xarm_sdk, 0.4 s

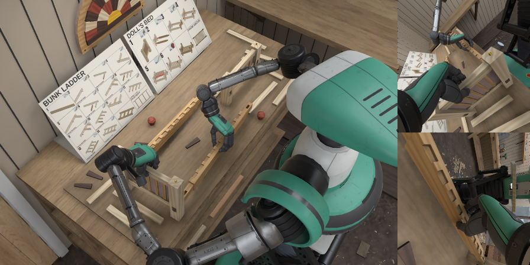R 367 -73 89, -8 48 -87, -96 -28 -6, 18, tips 19 31 124, 21 65 125, 3 61 126, -12 59 121, -27 59 109. L 452 214 225, 1 -2 -100, 11 99 -2, 11, tips 16 -34 123, 21 -61 126, 3 -59 126, -12 -56 121, -27 -55 109. Base. Camera -42 623 1320, 34 -47 -82, -81 -58 0
right.set_servo_cartesian([366.6, -72.6, 89.3, -175.8, 29.0, -71.6])
right.set_gripper_position(155)
right.move_thumb(18.6, 30.7, 124.0)
right.move_index(20.8, 65.1, 125.2)
right.move_middle(3.4, 61.5, 125.5)
right.move_ring(-12.2, 58.7, 121.0)
right.move_little(-27.4, 59.0, 109.2)
left.set_servo_cartesian([452.5, 213.5, 224.5, -178.8, 0.7, 173.8])
left.set_gripper_position(102)
left.move_thumb(16.1, -33.6, 123.4)
left.move_index(20.7, -61.5, 126.2)
left.move_middle(2.6, -58.7, 125.5)
left.move_ring(-11.7, -56.5, 121.2)
left.move_little(-27.2, -55.3, 108.9)
base.move(0.0, 0.0, 0.0)

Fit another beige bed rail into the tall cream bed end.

right.set_servo_cartesian([369.1, -67.6, 88.4, -175.5, 29.1, -71.0])
right.set_gripper_position(25)
right.move_thumb(18.2, 59.1, 112.2)
right.move_index(20.1, 49.7, 121.2)
right.move_middle(4.2, 51.6, 121.4)
right.move_ring(-12.1, 55.1, 120.0)
right.move_little(-27.0, 58.9, 109.1)
left.set_servo_cartesian([451.8, 213.8, 219.9, -178.9, 0.5, 173.8])
left.set_gripper_position(5)
left.move_thumb(16.6, -64.3, 109.0)
left.move_index(20.1, -45.7, 120.7)
left.move_middle(4.3, -47.8, 121.1)
left.move_ring(-11.7, -51.5, 118.6)
left.move_little(-27.0, -54.7, 108.7)
base.move(0.1, 0.0, 0.0)
